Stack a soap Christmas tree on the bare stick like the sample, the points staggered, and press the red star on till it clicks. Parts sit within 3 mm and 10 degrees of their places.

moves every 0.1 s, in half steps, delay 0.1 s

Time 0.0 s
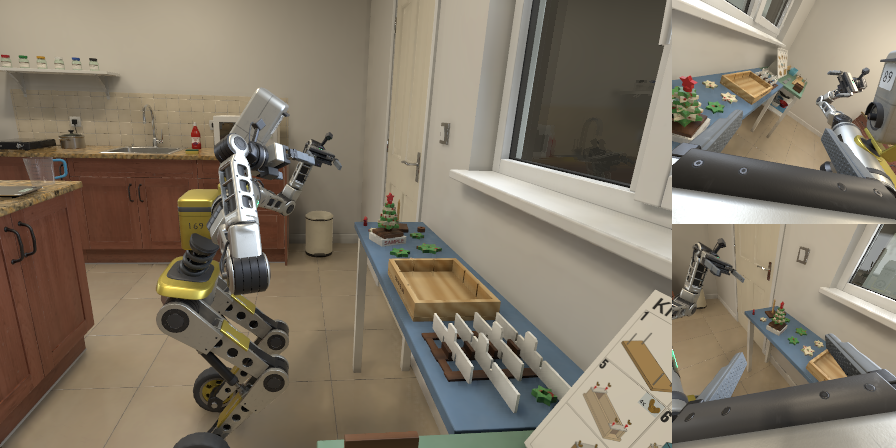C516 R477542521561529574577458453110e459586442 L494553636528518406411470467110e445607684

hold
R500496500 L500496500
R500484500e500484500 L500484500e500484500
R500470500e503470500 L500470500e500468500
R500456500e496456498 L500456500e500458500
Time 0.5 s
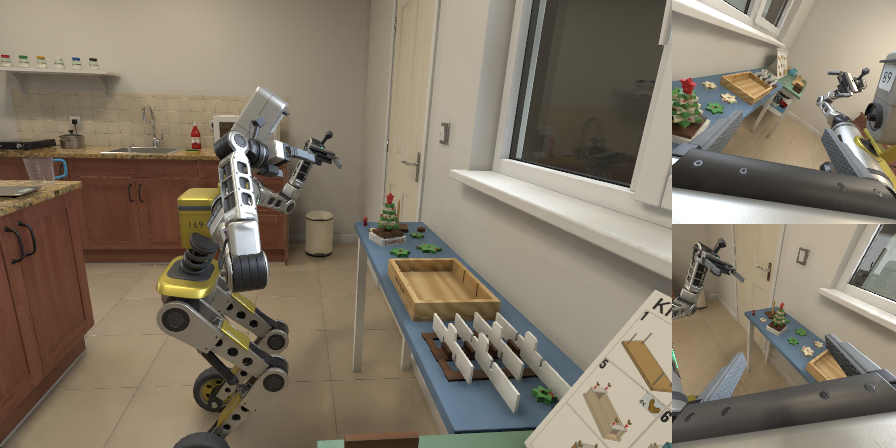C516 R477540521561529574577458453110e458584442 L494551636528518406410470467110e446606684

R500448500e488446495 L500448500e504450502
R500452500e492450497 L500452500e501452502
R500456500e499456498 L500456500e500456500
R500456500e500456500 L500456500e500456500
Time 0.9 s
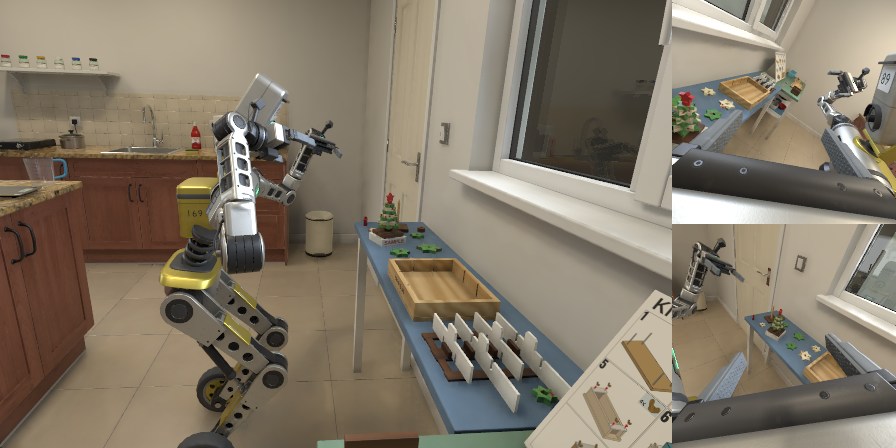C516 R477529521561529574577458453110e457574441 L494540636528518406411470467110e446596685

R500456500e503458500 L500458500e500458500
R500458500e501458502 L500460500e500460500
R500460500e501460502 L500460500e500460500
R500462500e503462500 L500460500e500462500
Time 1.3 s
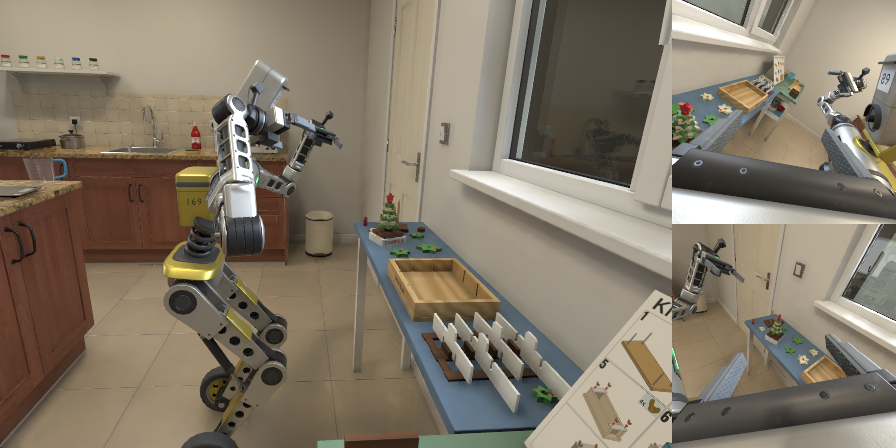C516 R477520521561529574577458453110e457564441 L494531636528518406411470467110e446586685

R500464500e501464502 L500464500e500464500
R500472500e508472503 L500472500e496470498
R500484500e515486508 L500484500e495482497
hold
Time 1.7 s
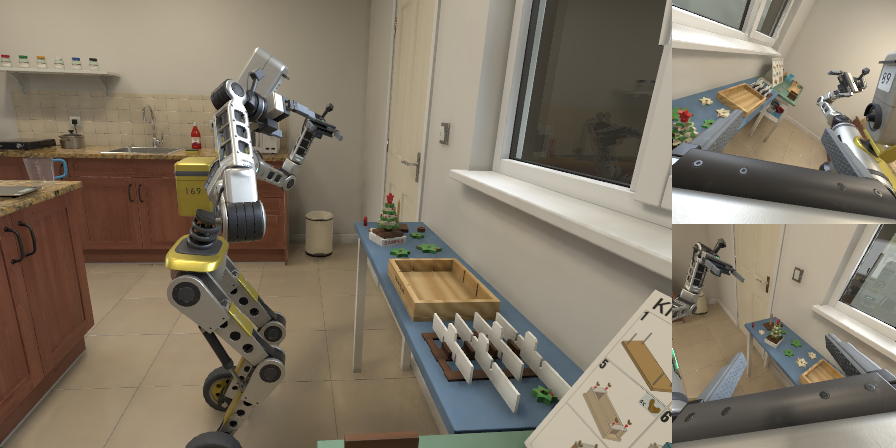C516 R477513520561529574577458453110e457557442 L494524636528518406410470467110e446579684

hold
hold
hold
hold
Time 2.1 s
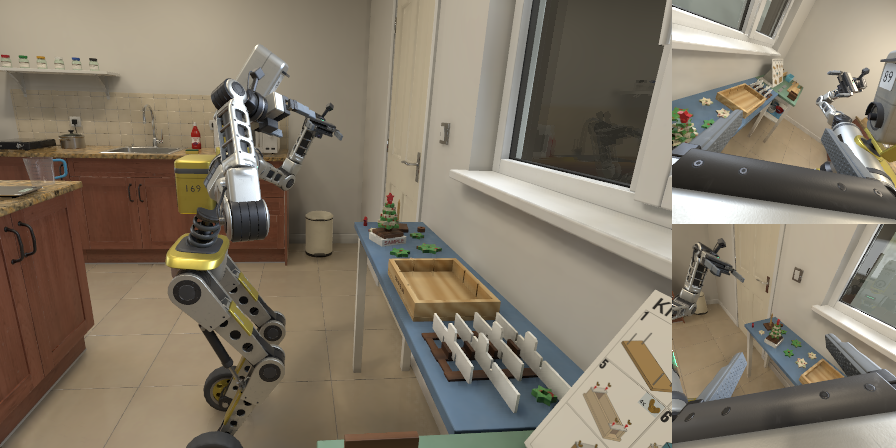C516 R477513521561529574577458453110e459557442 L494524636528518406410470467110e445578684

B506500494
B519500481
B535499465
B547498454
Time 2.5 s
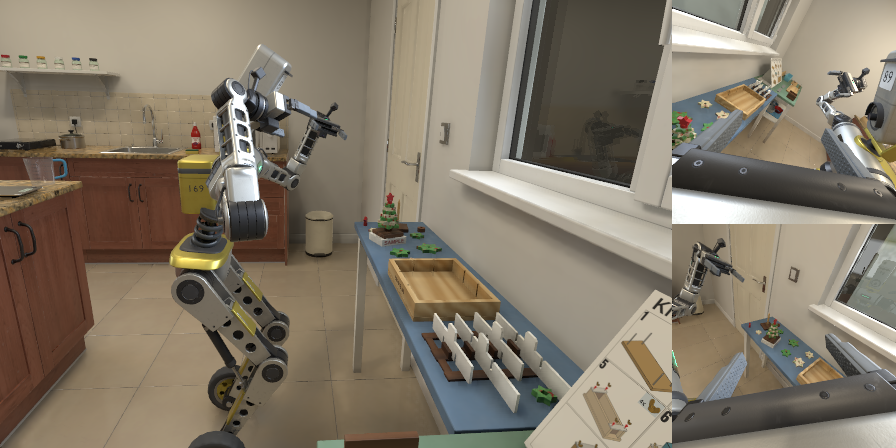C516 R478513519563529572576457451110e459557442 L498524634526518405410470469110e451578684

L505502496 B552498449
R499500498 B549498452
B540498461
B524499476
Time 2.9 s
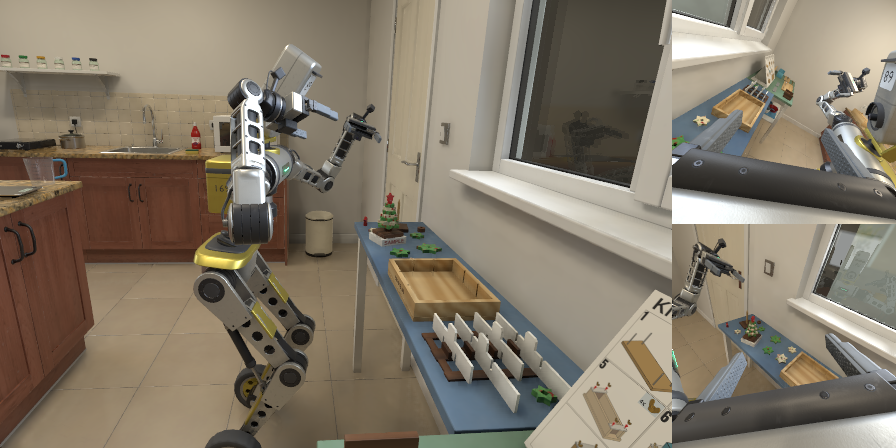C516 R494513510573529561567458440110e462557437 L532524620510518402406469484110e489578678

hold
R495498504 L494496505
hold
hold
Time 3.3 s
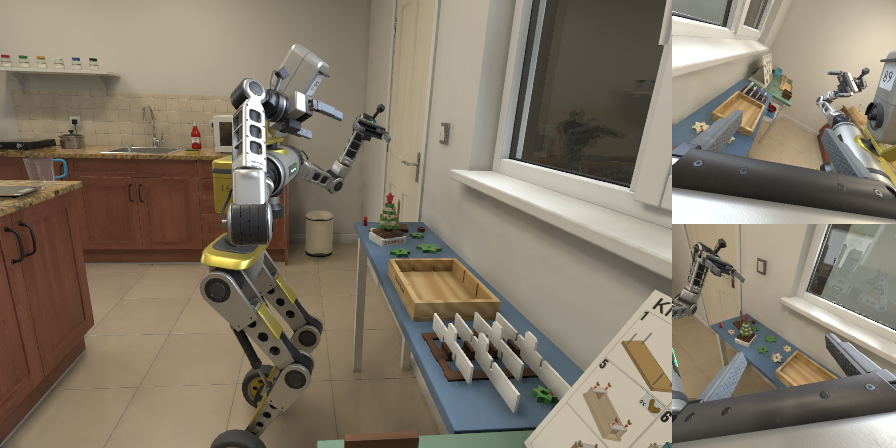C516 R496513509575529560566458438110e463556436 L537524618508518402406470487110e500578675

L502502499
hold
hold
hold
L510516505501498502500
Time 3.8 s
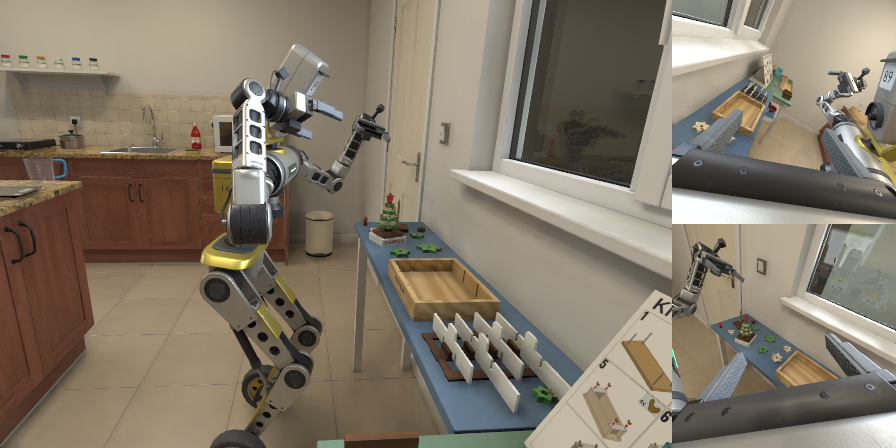C516 R496513509575529560566458438110e462556436 L537524617508518402406470487110e499578675

L523532511501496502460
L536550517505486506460
L544560520508478509460
L543560521512472511478
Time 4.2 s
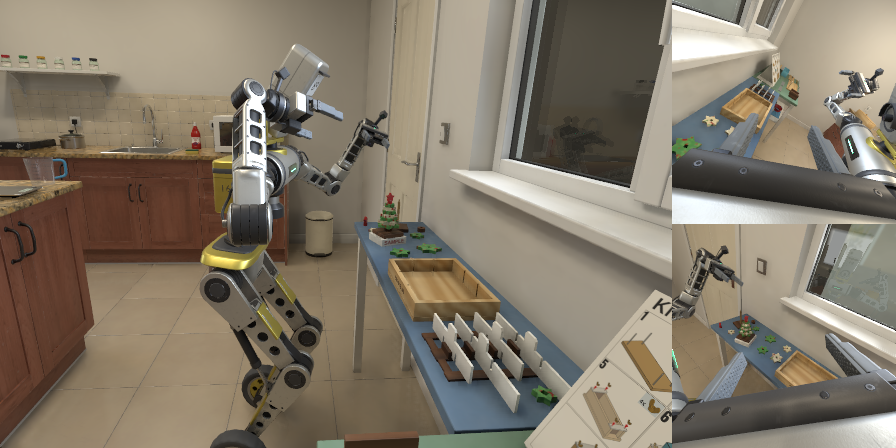C516 R496513509575529560566458438110e462556436 L543532620514521403408467479056e497581675

L541556520513468512500
L538550520512468514500
L537550521512468514500
L536550519515468514500
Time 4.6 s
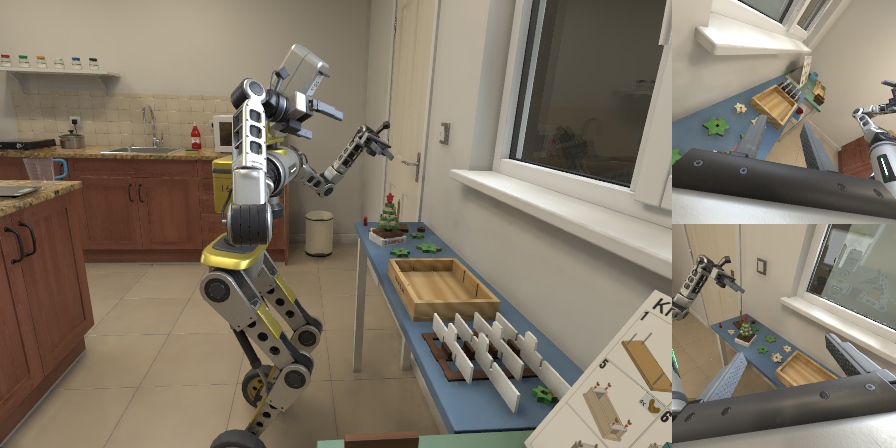C516 R496513509575529560566458438110e462556436 L551544625533531411419462456048e490583678

L536550519515468514500
L536550519512468514500e484500506
L537550521512468514500
L535550522512468514500
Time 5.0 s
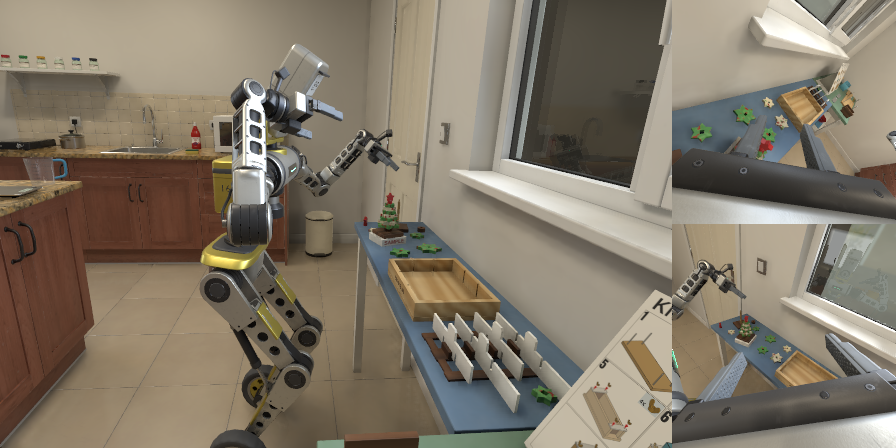C516 R496513509575529560566458438110e462556436 L559555629549544424436459435048e485583680

L535550522513466512500
L534550521513466512500
L533550522513468515500
L533550522512468514500
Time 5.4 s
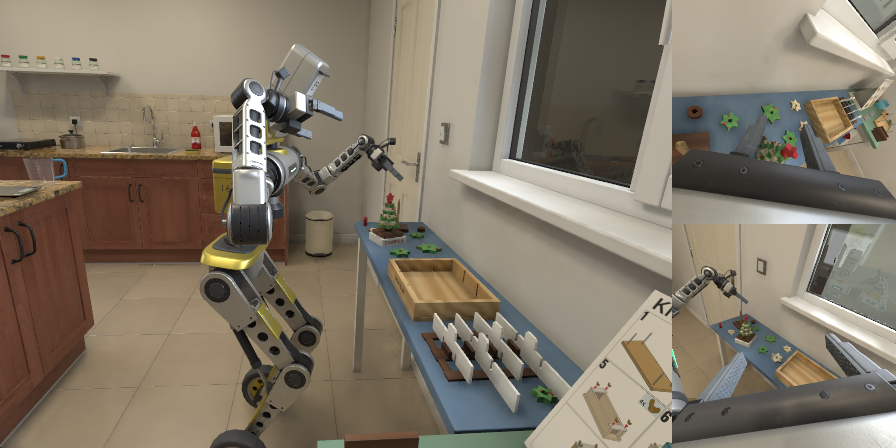C516 R496513509575529560566458438110e462556436 L567566633560556443458461418048e481582682

L533548522512468514500
L533548522512468514500
L532548525513468512500
L530550525515468514500
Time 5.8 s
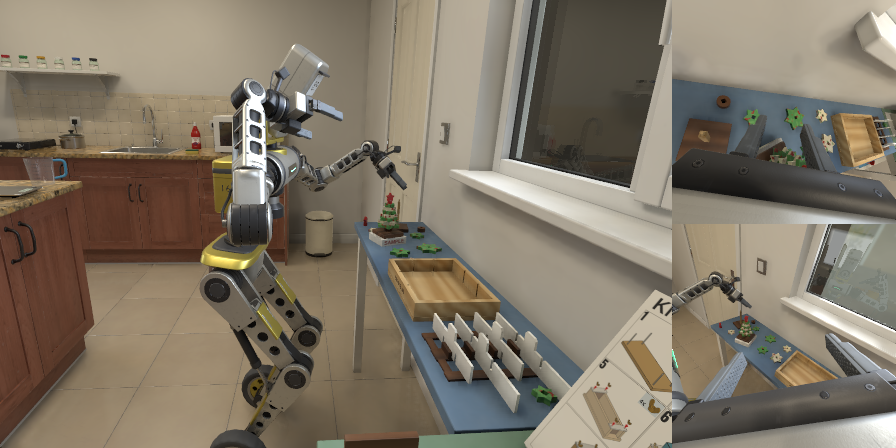C516 R496513509575529560566458438110e462556436 L574576638565566463483466408048e482579684

L528550523513468515500
L530550522512468514500
L530550522512468514500
L528548523512468514500
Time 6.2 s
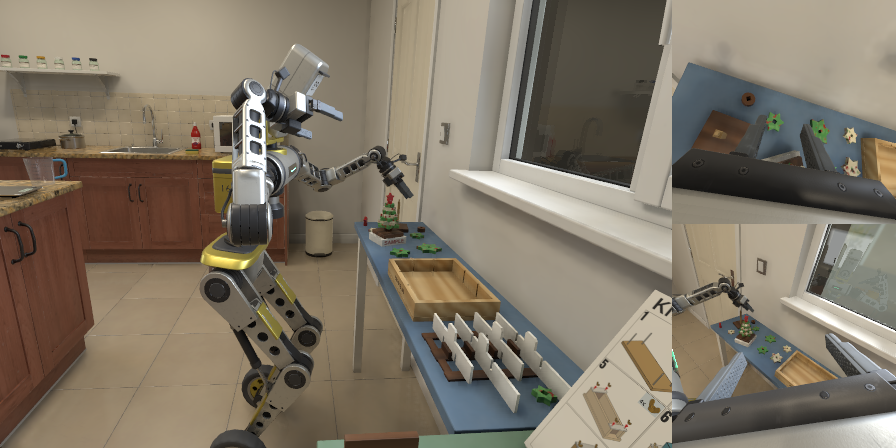C516 R496513509575529559566458438110e462556436 L580587643564576486509475404048e488579681

L528548523513468512500
L528548523513468512500
L527548522513468512500
L525548523513468515500
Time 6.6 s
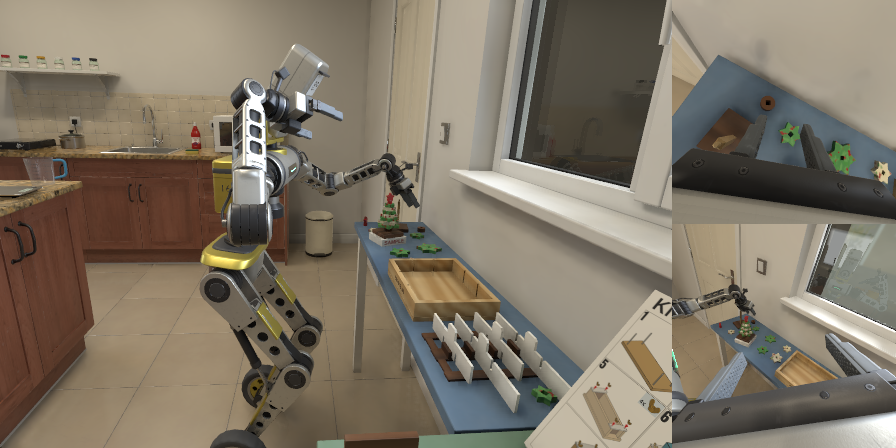C516 R496513509575529559566458438110e462556436 L587598649557582508534485407048e496582675

L527552524512468514500
L531560523512472511500
L534568523511478509500
L527560519505488506500e518500481
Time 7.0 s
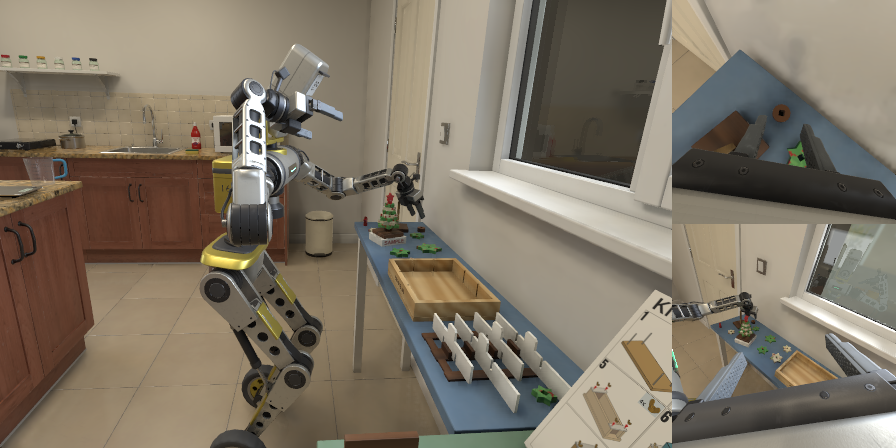C516 R496513509575529559566458438110e462556436 L592608653546585525552496415048e504584667

L518546511501496502500e505498496
L508524506
hold
hold
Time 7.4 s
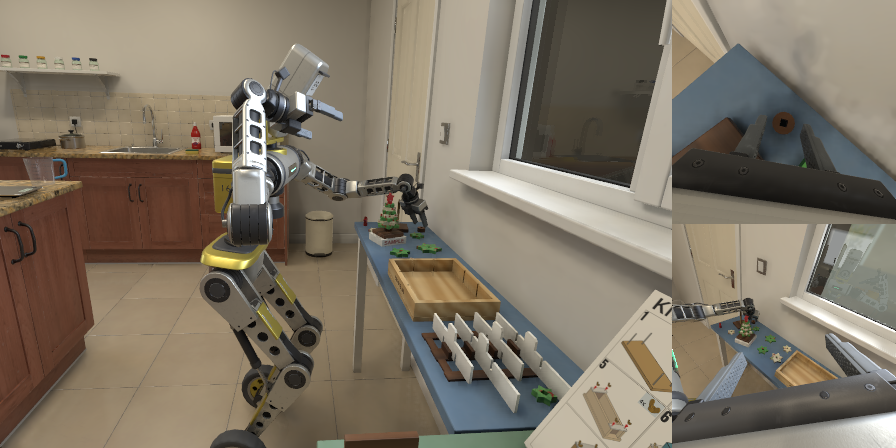C516 R496513509575529560566458438110e462556436 L596618656542586530557500418048e507584664

hold
L503512503
L507526505500498500500
L510530505
L508526503
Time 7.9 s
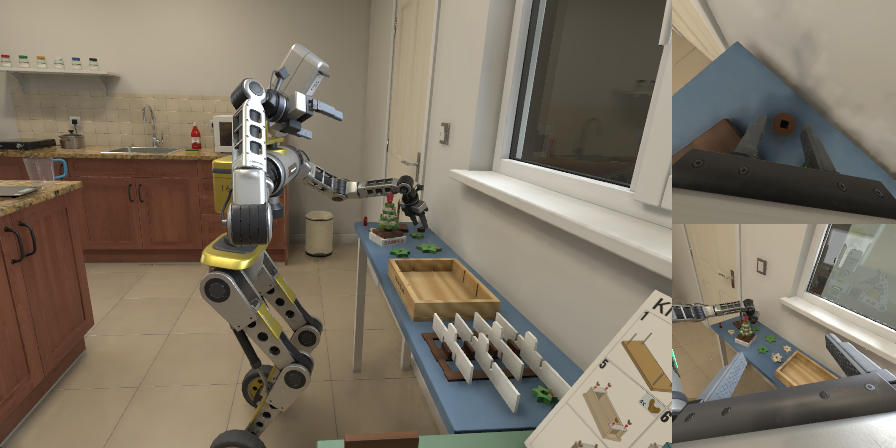C516 R496513509575529560566458438110e462556436 L597621656542586530558500418048e507585664

hold
hold
L500500500
L500500500500500500460
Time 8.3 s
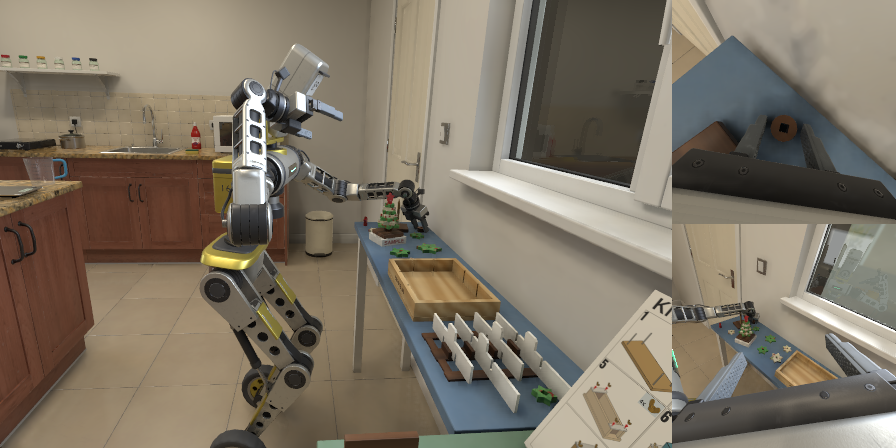C516 R496513509575529560566458438110e462556436 L598624657542586530558500418048e507586663

L501500502500500500460
L500500500500500500461
hold
L497490500
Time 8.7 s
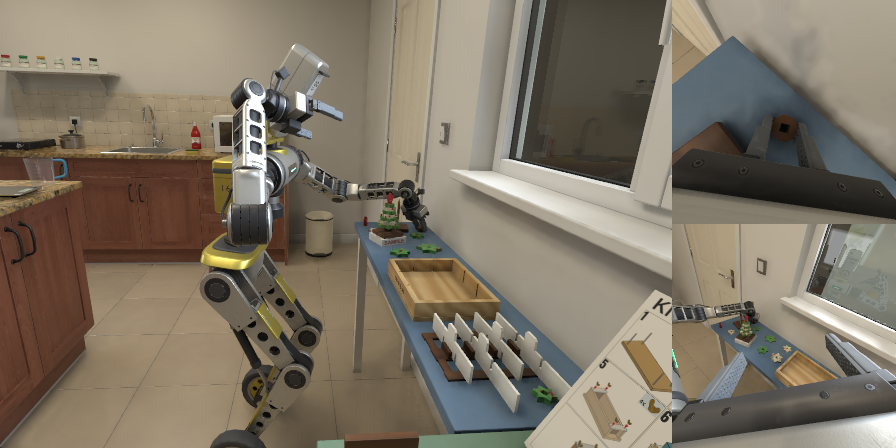C516 R496513509575529560566458438110e462556436 L598624657542586530558500418032e507586663

L495472497
L489446494500502500500
L485424489500504500500
L482416489500514500500
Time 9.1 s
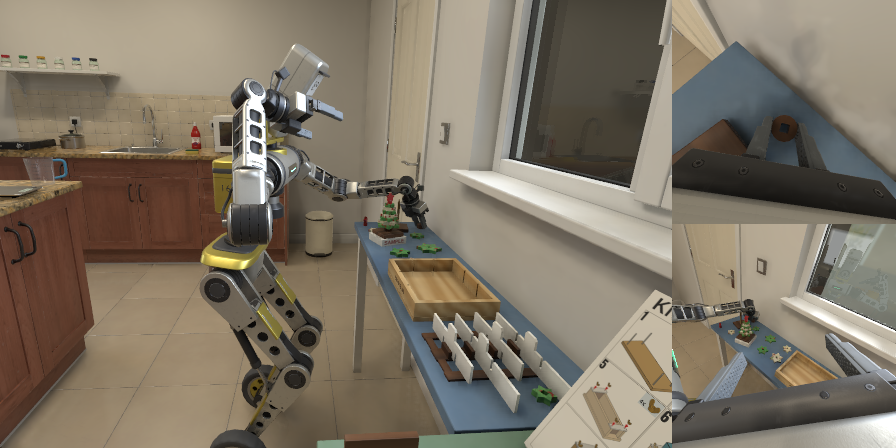C516 R496513509575529560566458438110e462556436 L597620656542586530558500418032e507584664

L481422493500526500500
L477428499500534500500
L474432504500538500500
L470438511500538500500
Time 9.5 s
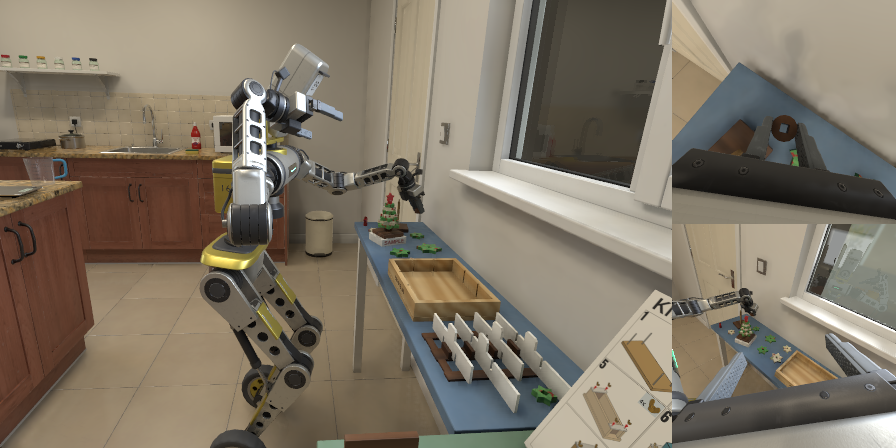C516 R496513509575529560566458438110e462556436 L592601655547585522543500410032e505578670

L462446517498538501500
L456456523498538501500
L450468525500536500500
L448484522500530500500
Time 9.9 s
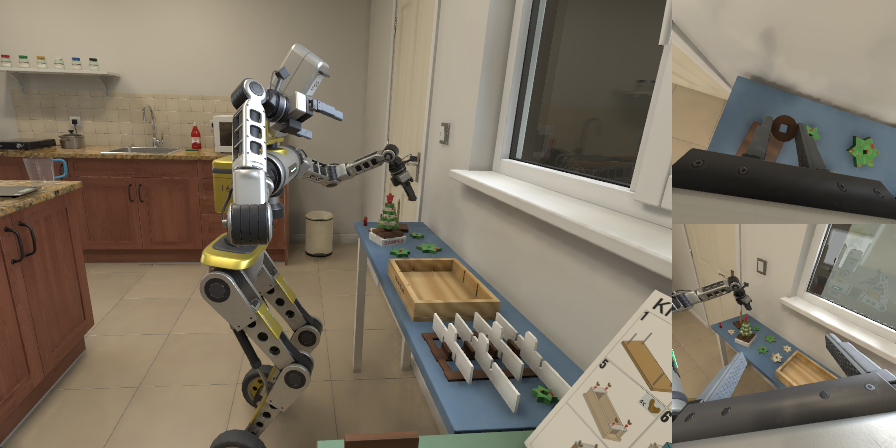C516 R496513509575529560566458438110e462556436 L586590657551586510519500402032e496572680

L449500518498520501500
L462508512498510501500
L478508506
L490504504
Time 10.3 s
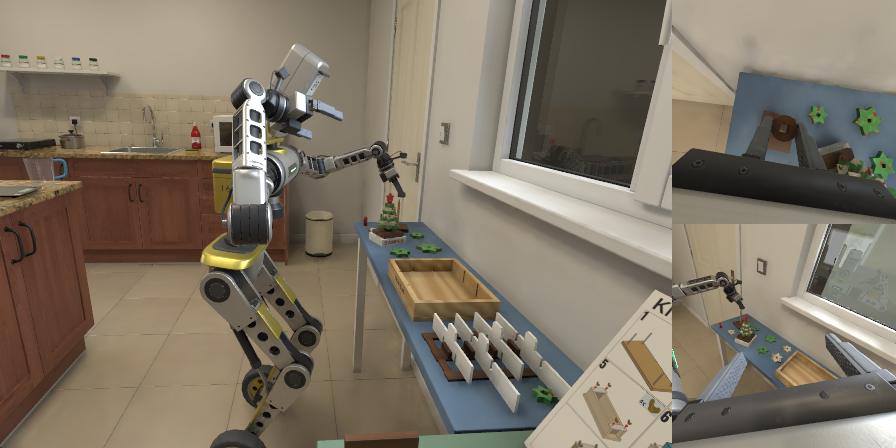C516 R496513509575529560566458438110e463556436 L574588662552586499499500400032e483565688

hold
L500500500
hold
hold
L499504498
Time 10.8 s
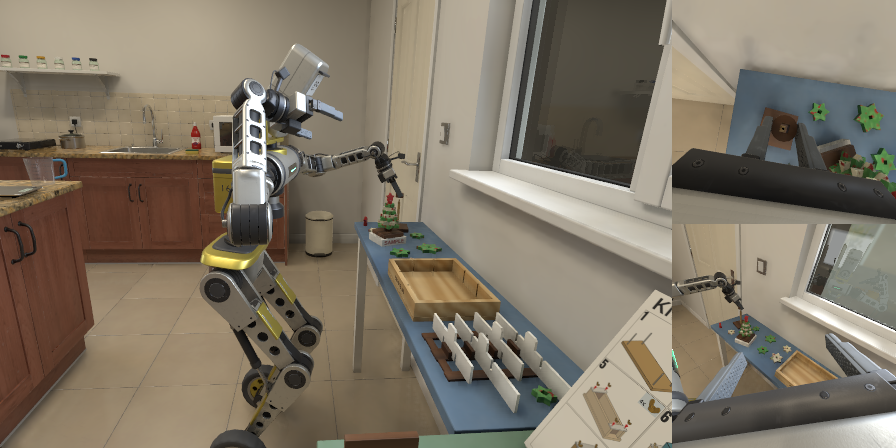C516 R496513509575529560566458438110e462556436 L573589662552586499499500400032e481564689

L499510498502500499500
L499516498
L500520500
L500520500
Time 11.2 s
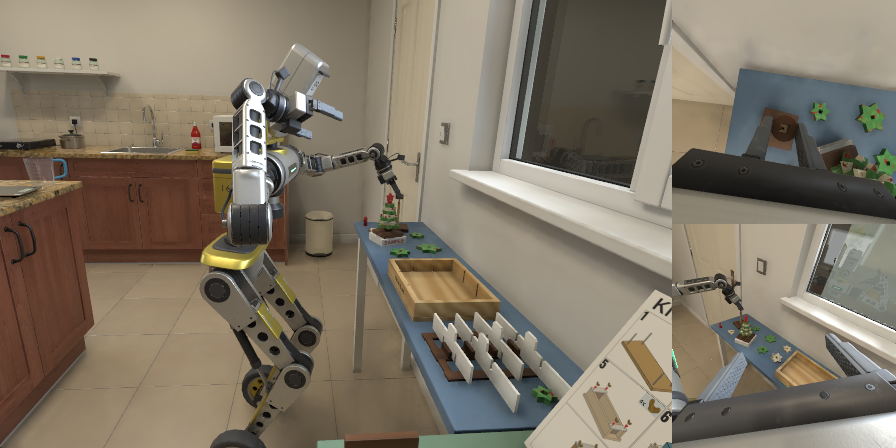C516 R496513509575529560566458438110e462556436 L573590662552585500499500400032e480564689

L500522500
L500532500
L502542499
L500554500
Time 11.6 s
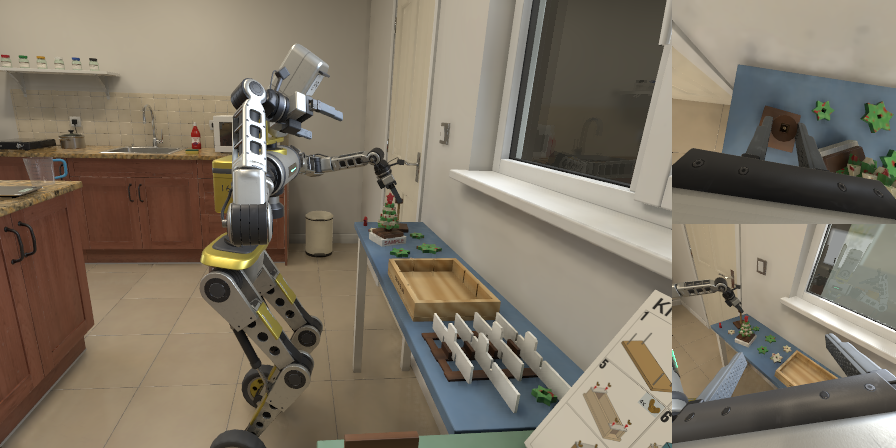C516 R496513509575529560566458438110e462556436 L573595662552585500499500400032e479564689

L500564500
L500566500e493524495
L500564500e495526494
L500556500
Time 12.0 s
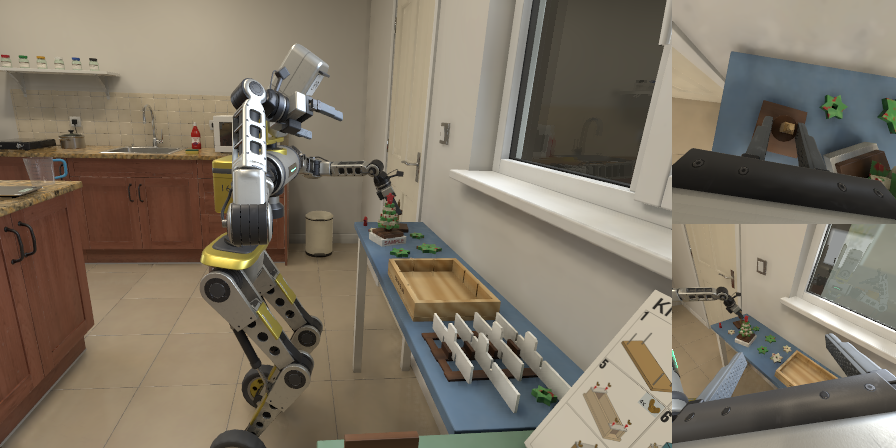C516 R496513509575529560566458438110e463556436 L573607662552585500499500400032e478568689

L500548500
L500534500
L500518500500500500514
L497508500
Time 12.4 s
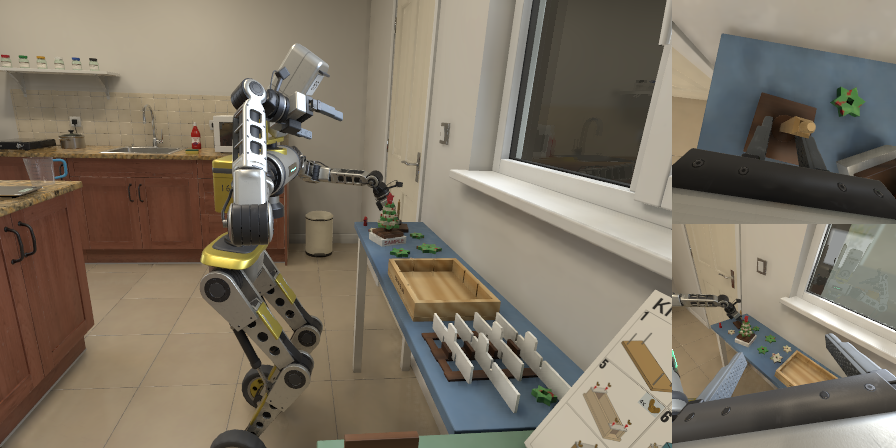C516 R496513509575529560566458438110e463556436 L573619662552585500499500400032e477571688

hold
L500500500
hold
hold
hold
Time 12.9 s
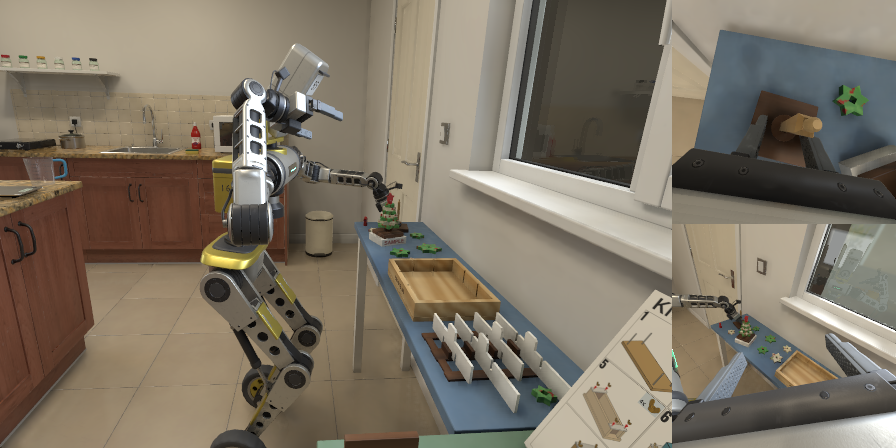C516 R496513509575529560566458438110e463556436 L573620662552585500499500400046e477572688

L496480501
L490458501
L482432500
L476414500501496502540
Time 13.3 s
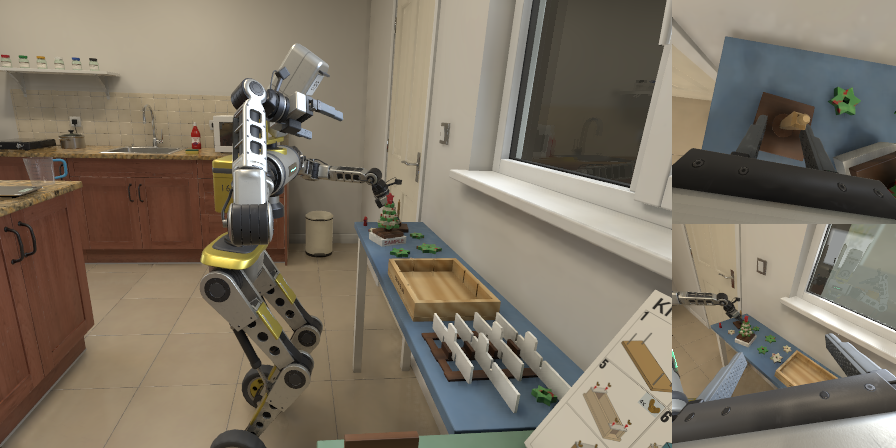C516 R496513509575529560566458438110e463556436 L571614662552585500499500400046e476569689

L476402500500486500540
L477400499498476501540
L488408492498470501521
L501418483500468500500
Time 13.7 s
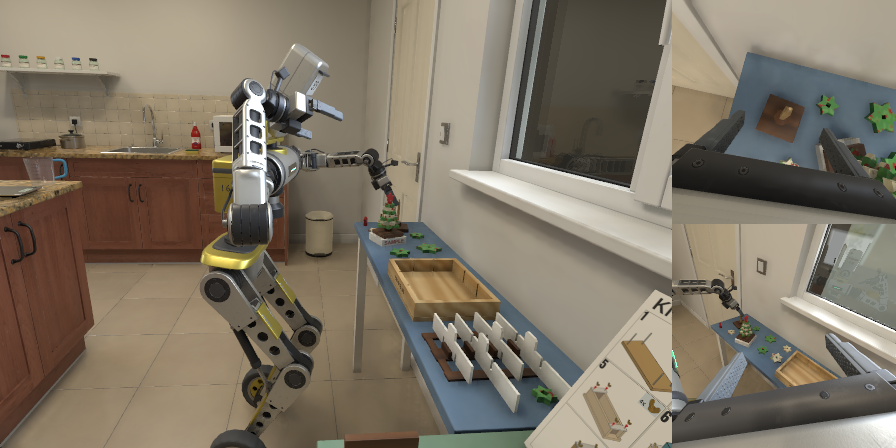C516 R496513509575529560566458438110e463556436 L566593662551586506512500401107e474559691

L519438467500468500500
L535456456498468501500
L553478443500466503500e615530431
L564494433501464502500e607500430
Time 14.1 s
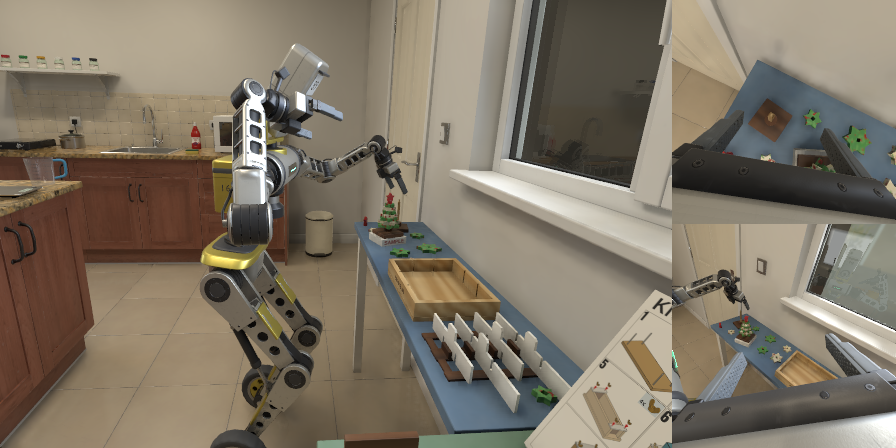C516 R496513509575529559566458438110e463556436 L571581654548586518535499407107e491569683

L567504431502464499500e595482430
L567510431502462499500e581468434
L560518429500462500500e576464428
L553522424500464500500e566462426
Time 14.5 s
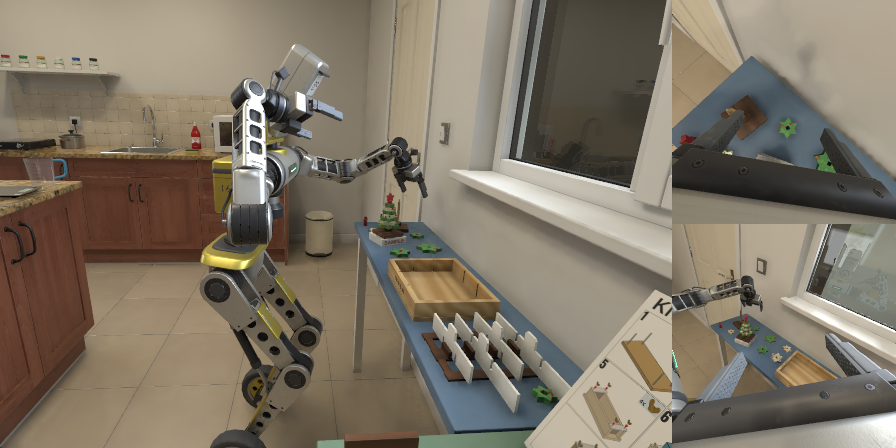C516 R496513509575529559566458438110e462556436 L585582640541586531560501420107e512566668

L542530418499464498500e559464422
L532536416499462498500e551466418
L518540415499462498500e544474414
L507542414500464500500e534474414
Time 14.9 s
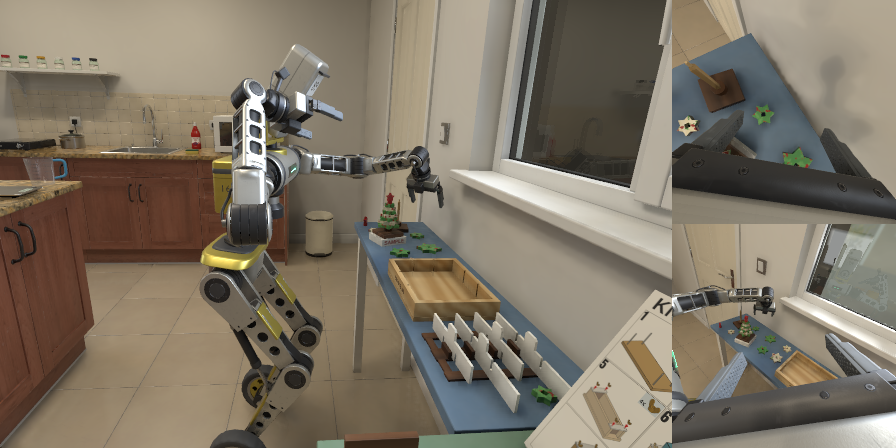C516 R496513509575529559566458438110e462556436 L593588624532586540578501437107e526558651

L497548415500464500500e529488408
L493552416499462498500e519500409
L490560421497464500500e513508409
L490566431498468501500
